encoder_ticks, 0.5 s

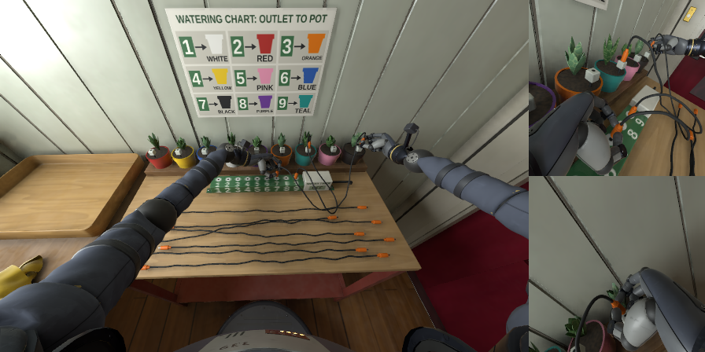R joints 66 62 -83 72 111 -3 46, 718 -395 150, 56 71 -43, 79 -62 0, 2, tips 17 35 106, 18 58 108, 6 45 63, -10 43 55, -22 42 50. L joints 54 10 -51 49 102 -59 -8, 608 -57 65, -49 -65 -59, -81 59 1, 2, tips 17 -34 106, 19 -57 108, 7 -45 63, -10 -43 56, -22 -42 51. Torso joints 681. Base. Head 0 48. Camera 129 0 591, 67 0 -74, 0 -100 0
2800,2753,1102,2868,3315,2009,2573,2,17,35,106,18,58,108,6,45,63,-10,43,55,-22,42,50,2664,2162,1472,2603,3211,1374,1954,2,17,-34,106,19,-57,108,7,-45,63,-10,-43,56,-22,-42,51,681,0,0,2048,2047,2594

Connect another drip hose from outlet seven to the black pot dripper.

2700,2730,1255,2839,3375,1949,2495,0,17,38,104,19,53,105,6,45,63,-10,43,55,-22,42,50,2657,2144,1494,2553,3238,1357,1910,0,18,-39,104,20,-52,105,7,-45,63,-10,-43,56,-21,-41,52,681,0,0,2048,2047,2594
